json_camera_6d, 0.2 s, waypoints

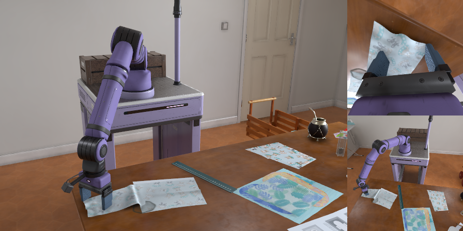R -259 283 1073, -2 94 33, -86 -18 47, 83. Camera 1397, 0 -95 -32
{"arm": {"position": [-0.259, 0.283, 1.073], "rotation": [-0.505, 0.280, -0.816, -0.863, -0.183, 0.471], "gripper": 0.083}}

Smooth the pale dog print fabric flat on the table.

{"arm": {"position": [-0.265, 0.283, 1.077], "rotation": [-0.512, 0.277, -0.813, -0.858, -0.197, 0.474], "gripper": 0.094}}
